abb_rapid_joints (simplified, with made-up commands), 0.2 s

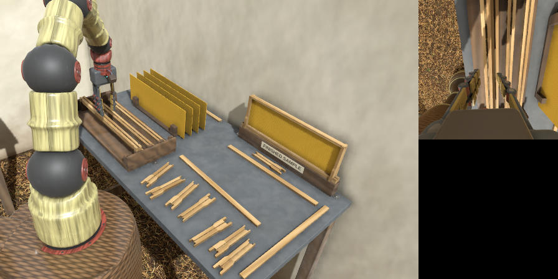R joints -16 22 32 76 0 50 -37, 644 182 143, 0 0 -100, 80 -60 0, 43. Torso joints 268. Base. Camera -506 -417 895, 81 11 -58, 19 -98 8
MoveAbsJ [-16.4,22.0,31.7,76.0,0.2,50.0,-37.1], v10, fine, tool0;
g_MoveTo 43.3;
Set_torso [267.8];
Set_base [0.0,0.0,0.0];

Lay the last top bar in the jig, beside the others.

MoveAbsJ [-16.5,22.8,32.2,75.8,0.2,48.8,-37.0], v20, fine, tool0;
